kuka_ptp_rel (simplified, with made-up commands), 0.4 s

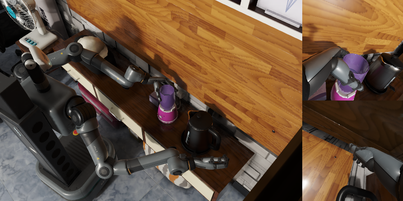R joints -26 34 54 94 39 -9 104, 288 -843 198, 96 -20 18, -18 -98 -11, 0, tips 67 95 79, 27 81 104, 6 85 111, -16 79 105. L joints 104 -4 -89 69 47 -25 129, 445 -461 204, -27 -74 -61, -93 36 -2, 86, tips 17 6 124, 28 -100 125, 6 -93 126, -17 -92 121. Torso joints 292. Camera -356 -951 1371, 49 37 -79, 55 -84 -5

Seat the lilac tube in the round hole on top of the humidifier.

R: PTP_REL {A1 -0.01, A2 -0.02, A3 -0.02, A4 -0.03, A5 0.01, A6 0.05, A7 -0.01}
L: PTP_REL {A1 0.07, A2 0.09, A3 -0.31, A4 0.10, A5 -0.58, A6 0.28, A7 0.79}
L: GRIP(91.5)
L: SET_thumb({thumb_x -1.5, thumb_y 13.4, thumb_z -2.7})
L: SET_index({index_x -1.8, index_y -5.5, index_z -1.4})
L: SET_middle({middle_x 2.0, middle_y -8.3, middle_z 0.0})
L: SET_ring({ring_x 0.1, ring_y -4.1, ring_z 0.0})
